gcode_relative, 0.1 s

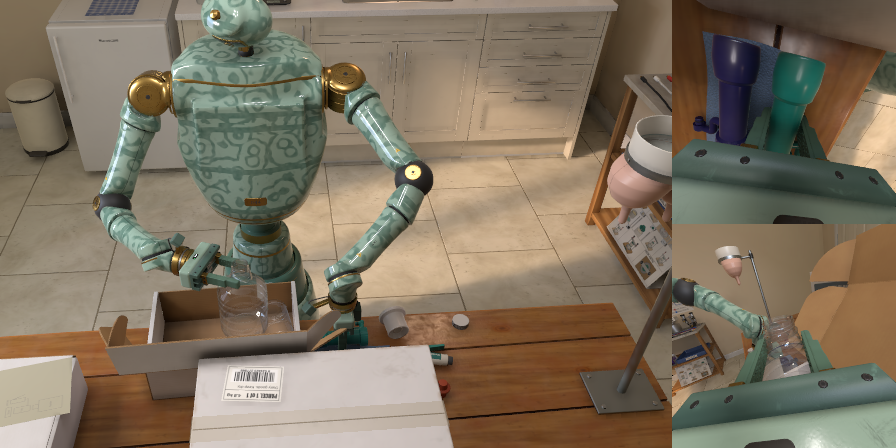R 486 -27 281, 39 92 0, 92 -39 0, 47. L 476 204 37, 1 -1 -100, -100 -1 -1, 35. Base. Camera 1565 87 1285, -78 7 -63, 8 100 1

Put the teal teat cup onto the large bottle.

T1 G91 G1 X0.0 Y0.0 Z0.0 A0.0 B0.0 C0.0 S30.2
T2 G91 G1 X0.1 Y-0.6 Z19.0 A0.0 B0.0 C0.0 S20.4
